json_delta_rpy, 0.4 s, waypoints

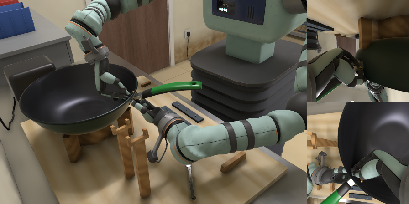R 507 -32 1018, -42 78 -46, 44 -27 -86, 0, tips 12 35 104, 18 40 105, 3 38 104. L 497 -21 1008, 35 -77 54, 64 62 47, 6, tips 15 -25 90, 15 -51 91, 5 -36 57. Base. Camera 832 484 1397, -52 -65 -56, -75 66 -7

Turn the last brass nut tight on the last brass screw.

{"right": {"position": {"x": 0.0, "y": 0.9, "z": -1.2}, "thumb": {"thumb_x": 1.9, "thumb_y": 5.1, "thumb_z": -1.5}, "index": {"index_x": -0.7, "index_y": -3.2, "index_z": -0.9}, "middle": {"middle_x": 0.0, "middle_y": 0.1, "middle_z": 0.1}}, "left": {"position": {"x": -0.2, "y": -2.7, "z": -0.4}, "rotation": {"roll": 0.0, "pitch": -0.3, "yaw": 0.2}, "grip": 0.00, "thumb": {"thumb_x": 0.0, "thumb_y": -4.5, "thumb_z": 0.0}, "index": {"index_x": 0.2, "index_y": 3.9, "index_z": 0.4}, "middle": {"middle_x": 0.0, "middle_y": 0.0, "middle_z": 5.0}}}
